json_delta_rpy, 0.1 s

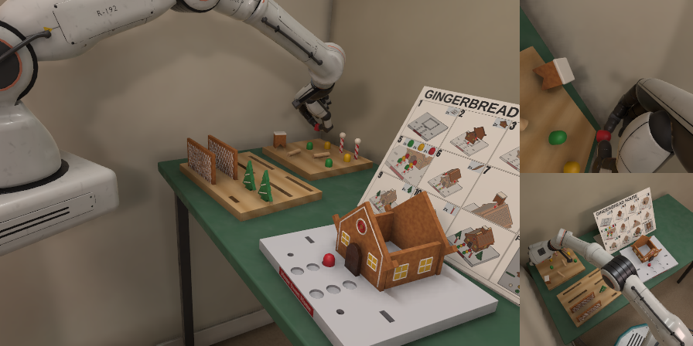R 918 -94 852, 50 -14 -85, 41 91 9, 4, tips 24 47 154, 26 82 157, 9 62 99, -14 58 88, -30 57 79. Base. Camera -171 -673 1181, 74 55 -37, 61 -80 3

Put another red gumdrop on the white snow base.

{"arm": {"position": {"x": -19.7, "y": -2.0, "z": 9.1}, "rotation": {"roll": 3.0, "pitch": 3.2, "yaw": -3.2}, "grip": 0.00}}
